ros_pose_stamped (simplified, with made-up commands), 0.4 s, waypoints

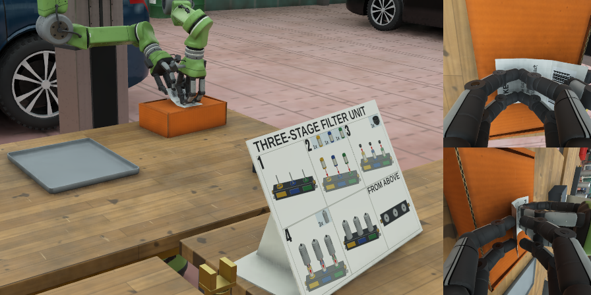R 345 -91 118, 77 -22 -60, 58 -17 80, 4, tips 19 -9 145, 18 11 146, -18 10 146, -18 -9 146. L 409 -109 91, -15 3 -99, -95 28 15, 0, tips 18 6 144, 18 -3 144, -18 -3 143, -18 6 144. Base. Camera 1522 -1650 602, -51 80 -33, 84 55 3
right_pose: {position: {x: 0.3447, y: -0.0905, z: 0.1177}, orientation: {x: 0.716, y: 0.536, z: 0.268, w: 0.358}}
right_gripper: {position: 0.0041}
right_thumb: {thumb_x: 0.0188, thumb_y: -0.0090, thumb_z: 0.1449}
right_index: {index_x: 0.0184, index_y: 0.0112, index_z: 0.1456}
right_middle: {middle_x: -0.0184, middle_y: 0.0105, middle_z: 0.1457}
right_ring: {ring_x: -0.0184, ring_y: -0.0088, ring_z: 0.1457}
left_pose: {position: {x: 0.4085, y: -0.1090, z: 0.0906}, orientation: {x: 0.598, y: -0.798, z: -0.054, w: 0.051}}
left_gripper: {position: 0.0000}
left_thumb: {thumb_x: 0.0184, thumb_y: 0.0064, thumb_z: 0.1445}
left_index: {index_x: 0.0184, index_y: -0.0033, index_z: 0.1441}
left_middle: {middle_x: -0.0184, middle_y: -0.0032, middle_z: 0.1434}
left_ring: {ring_x: -0.0184, ring_y: 0.0065, ring_z: 0.1445}
base: {forward: 0.0000, left: 0.0000, turn_left: 0.000}

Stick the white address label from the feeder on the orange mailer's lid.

right_pose: {position: {x: 0.3458, y: -0.0904, z: 0.1192}, orientation: {x: 0.716, y: 0.536, z: 0.268, w: 0.357}}
right_gripper: {position: 0.0234}
right_thumb: {thumb_x: 0.0188, thumb_y: -0.0225, thumb_z: 0.1466}
right_index: {index_x: 0.0184, index_y: 0.0160, index_z: 0.1464}
right_middle: {middle_x: -0.0184, middle_y: 0.0156, middle_z: 0.1466}
right_ring: {ring_x: -0.0184, ring_y: -0.0231, ring_z: 0.1460}
left_pose: {position: {x: 0.4079, y: -0.1083, z: 0.0869}, orientation: {x: 0.597, y: -0.798, z: -0.054, w: 0.052}}
left_gripper: {position: 0.0005}
left_thumb: {thumb_x: 0.0184, thumb_y: -0.0226, thumb_z: 0.1246}
left_index: {index_x: 0.0184, index_y: 0.0349, index_z: 0.1122}
left_middle: {middle_x: -0.0184, middle_y: 0.0337, middle_z: 0.1133}
left_ring: {ring_x: -0.0184, ring_y: -0.0343, ring_z: 0.1121}
base: {forward: 0.0001, left: 0.0000, turn_left: 0.001}
